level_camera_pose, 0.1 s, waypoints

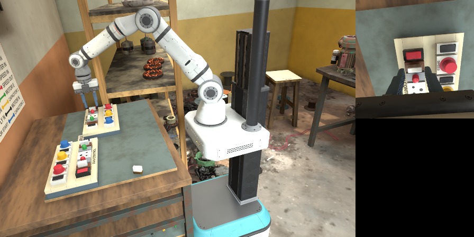R -467 469 1085, 1 100 0, 96 -1 27, 40. Base. Camera 566, -3 47 88, 100 7 0
R383617521501600500596499527040 B500500500

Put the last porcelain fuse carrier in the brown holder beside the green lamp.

R392615507500600500596500527046 B501500500
